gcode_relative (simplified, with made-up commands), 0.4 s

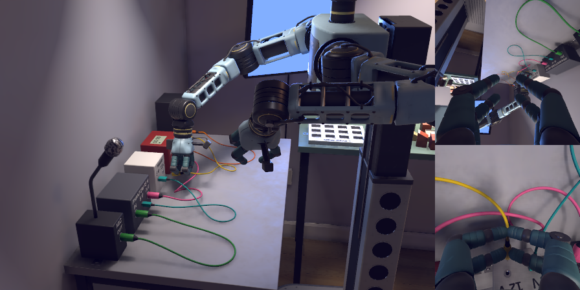R 504 -25 38, 1 21 -98, 4 98 21, 0, tips 19 -6 108, 19 6 108, -19 9 107, -19 -9 107. L 270 315 294, 17 -65 -74, 97 25 0, 25, tips 19 21 131, 19 -20 131, -19 -20 131, -19 21 131. Base. Camera 240 1222 717, 11 -91 -41, -99 -11 -2

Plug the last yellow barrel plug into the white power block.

T1 G91 G1 X6.0 Y0.6 Z0.9 A0.0 B-4.9 C-3.0 S0.0
T2 G91 G1 X0.0 Y0.0 Z0.0 A0.0 B0.0 C0.0 S25.7
